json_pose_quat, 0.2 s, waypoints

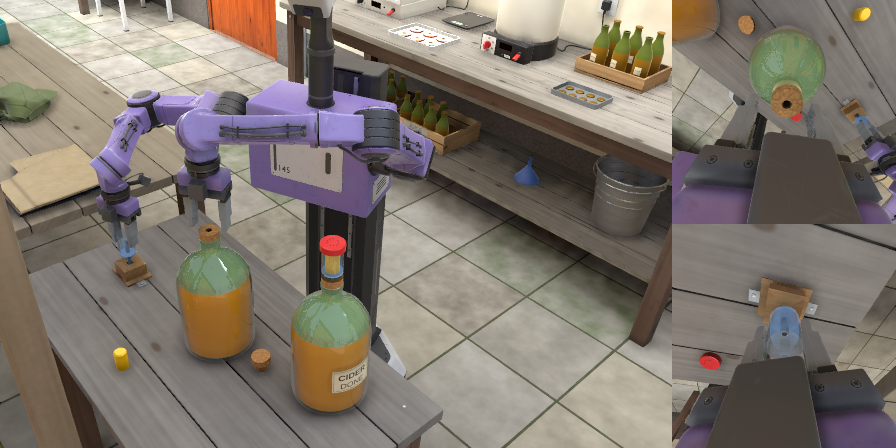R 371 -393 815, 0 0 -100, 0 -100 0, 41. L 467 -48 1034, 0 1 -100, 19 -98 -1, 62. Base. Camera 1377 659 1808, -75 -34 -57, -43 90 2
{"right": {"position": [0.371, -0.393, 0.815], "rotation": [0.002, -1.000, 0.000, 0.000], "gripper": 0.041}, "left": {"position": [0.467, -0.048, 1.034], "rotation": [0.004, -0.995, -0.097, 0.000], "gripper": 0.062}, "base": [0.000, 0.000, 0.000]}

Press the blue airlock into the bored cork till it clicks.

{"right": {"position": [0.370, -0.389, 0.849], "rotation": [0.001, -1.000, 0.000, 0.001], "gripper": 0.031}, "left": {"position": [0.466, -0.010, 1.069], "rotation": [0.004, -0.991, -0.136, 0.001], "gripper": 0.066}}
